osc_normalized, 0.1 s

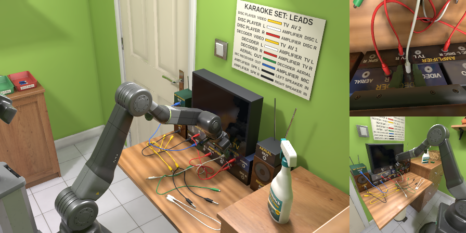R 718 -191 903, 44 -11 -89, 25 97 1, 21. Base. Camera -393 -850 1822, 66 57 -49, 65 -76 -1

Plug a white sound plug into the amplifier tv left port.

[-0.024, 0.007, 0.045, 0.000, 0.000, 0.000, 0.61, 0.000, 0.000, 0.000]
